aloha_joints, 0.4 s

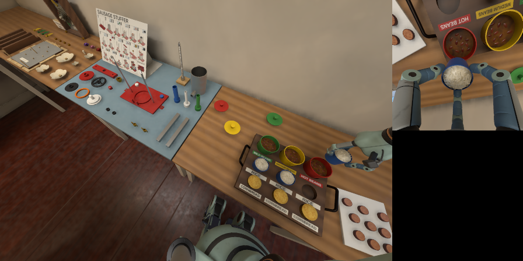R joints 20 16 99 4 55 -65, 443 -160 133, 1 0 -100, 72 69 1, 53, tips 0 -35 146, 30 17 146, -30 17 146. Torso joints 203. Base. Camera 33 242 613, 42 24 -88, 50 -87 0
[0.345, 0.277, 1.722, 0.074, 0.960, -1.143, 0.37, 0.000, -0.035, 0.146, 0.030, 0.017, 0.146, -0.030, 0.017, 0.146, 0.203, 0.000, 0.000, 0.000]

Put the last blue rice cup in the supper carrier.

[0.393, 0.069, 2.058, 0.091, 0.839, -1.077, 0.27, 0.000, -0.028, 0.145, 0.019, 0.012, 0.143, -0.019, 0.011, 0.144, 0.203, 0.000, 0.000, 0.000]
